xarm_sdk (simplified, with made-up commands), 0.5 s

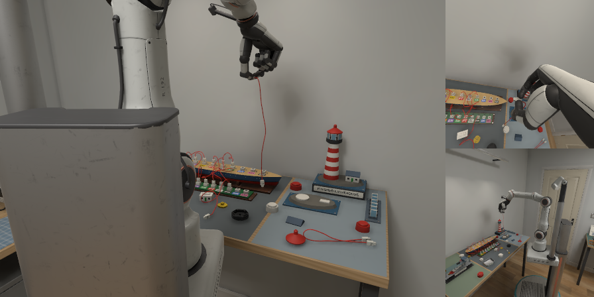R 578 -173 450, 11 12 -99, 75 -66 1, 0, tips 25 52 155, 26 79 157, 9 64 89, -14 61 80, -31 59 73. Base. Camera -491 -192 534, 95 11 -29, 11 -99 -2
arm.set_servo_cartesian([577.7, -172.8, 450.3, 179.6, -9.3, 48.9])
arm.set_gripper_position(0)
arm.move_thumb(25.2, 51.7, 154.9)
arm.move_index(26.0, 79.3, 156.6)
arm.move_middle(9.1, 64.2, 89.3)
arm.move_ring(-14.0, 60.6, 79.7)
arm.move_little(-31.4, 59.0, 72.7)
base.move(0.0, 0.0, 0.0)

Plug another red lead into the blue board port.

arm.set_servo_cartesian([583.8, -169.1, 451.0, 179.4, -10.1, 49.3])
arm.move_thumb(25.1, 53.7, 153.9)
arm.move_index(26.0, 76.4, 155.6)
arm.move_middle(9.1, 63.2, 93.3)
arm.move_ring(-14.0, 59.7, 82.5)
arm.move_little(-29.9, 57.9, 75.9)
base.move(0.1, 0.0, 0.0)
